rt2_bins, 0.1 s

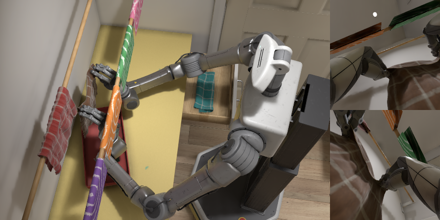R 739 20 1074, 89 -8 45, -43 14 89, 0, tips 18 45 135, 26 55 136, 5 52 136, -11 51 131. L 702 197 1077, 88 -10 46, 46 4 -89, 0, tips 18 -46 135, 19 -58 136, 5 -54 136, -11 -51 131. Base. Camera 161 788 2441, 16 -45 -88, -94 -33 0

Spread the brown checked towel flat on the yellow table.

0 131 120 129 129 129 128 255 128 128 128 128 128 128 128 128 128 128 128 128 131 121 129 128 129 128 255 128 128 128 128 128 128 128 128 128 128 128 128 128 128 128
